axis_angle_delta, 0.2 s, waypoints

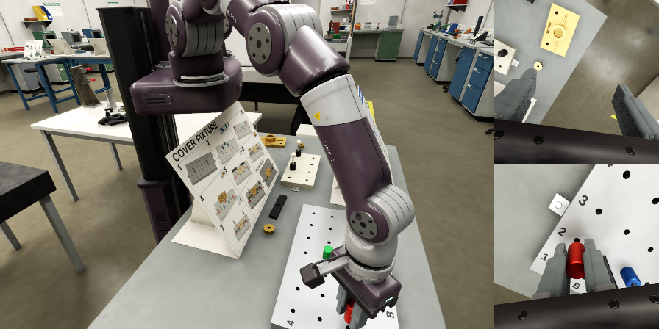R 336 -568 65, 0 1 -100, -43 90 1, 21. L 277 331 334, -1 0 -100, -1 100 0, 94. Base. Camera 174 -839 521, -2 87 -49, 100 0 -4

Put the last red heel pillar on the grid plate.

right position: 0.0 0.0 -0.4; rotation: -0.88 -0.46 -0.09 0.1; gripper: 0.0
left position: 0.0 0.0 0.0; rotation: -0.99 -0.13 -0.02 0.1
base: 0.0 0.0 0.0
